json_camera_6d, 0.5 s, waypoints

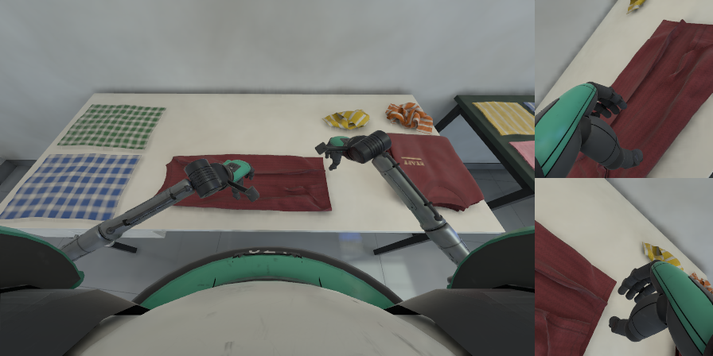R 220 -59 624, 1 52 86, 1 -86 52, 35, tips 15 22 125, 21 72 125, 4 72 125, -12 73 122, -28 75 109. L -76 26 579, 0 52 85, -40 78 -48, 66, tips 15 -6 124, 21 -87 125, 4 -87 125, -13 -88 122, -28 -90 109. Base. Head 0 57. Camera 1419, 0 -52 -85
{"right": {"position": [0.220, -0.059, 0.624], "rotation": [-1.000, 0.001, 0.013, 0.006, -0.857, 0.516], "gripper": 0.035, "thumb": [0.015, 0.022, 0.125], "index": [0.021, 0.072, 0.125], "middle": [0.004, 0.072, 0.125], "ring": [-0.012, 0.073, 0.122], "little": [-0.028, 0.075, 0.109]}, "left": {"position": [-0.076, 0.026, 0.579], "rotation": [0.918, 0.339, -0.205, -0.396, 0.782, -0.481], "gripper": 0.066, "thumb": [0.015, -0.006, 0.124], "index": [0.021, -0.087, 0.125], "middle": [0.004, -0.087, 0.125], "ring": [-0.013, -0.088, 0.122], "little": [-0.028, -0.090, 0.109]}, "base": [0.000, 0.000, 0.000], "head": [-0.001, 1.001]}

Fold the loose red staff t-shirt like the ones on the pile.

{"right": {"position": [0.185, -0.065, 0.627], "rotation": [-1.000, 0.001, 0.013, 0.006, -0.857, 0.515], "gripper": 0.035, "thumb": [0.015, 0.022, 0.125], "index": [0.021, 0.073, 0.125], "middle": [0.004, 0.072, 0.125], "ring": [-0.012, 0.073, 0.122], "little": [-0.028, 0.075, 0.109]}, "left": {"position": [-0.076, 0.026, 0.578], "rotation": [0.918, 0.339, -0.205, -0.396, 0.782, -0.481], "gripper": 0.066, "thumb": [0.015, -0.006, 0.124], "index": [0.021, -0.087, 0.125], "middle": [0.004, -0.086, 0.125], "ring": [-0.013, -0.088, 0.122], "little": [-0.027, -0.090, 0.109]}, "base": [-0.006, -0.032, 0.000], "head": [-0.001, 1.000]}
